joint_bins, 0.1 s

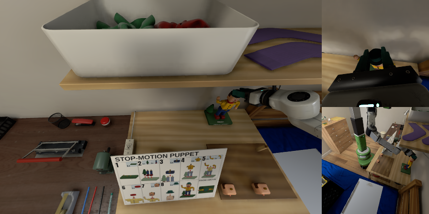R joints 51 80 -112 71 -40 15 -60, 1031 -26 269, 68 50 -54, 60 -80 1, 34. Torso joints 555. Base. Head 20 53. Camera 512 220 668, 57 21 -80, 34 -94 0

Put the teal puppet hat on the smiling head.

128 128 128 128 128 128 128 138 128 128 128 128 128 128
